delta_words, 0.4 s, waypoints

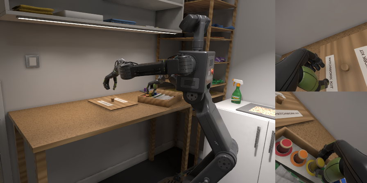R 125 393 1706, -15 98 9, -86 -18 49, 23, tips 15 29 124, 24 68 125, 6 66 125, -10 42 56, -22 41 51. L -196 317 1511, 0 100 0, 91 0 -42, 31, tips 15 -24 124, 21 -70 125, 4 -70 126, -13 -70 122, -27 -72 109. Base. Camera 453, 1 22 98, 100 -3 0

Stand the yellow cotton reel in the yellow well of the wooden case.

R down 7 close 14t501512496i498494498m500494497r500500500l500500500 L right 0t500500500i500500500m500500500r500500500l500500500 B500500500
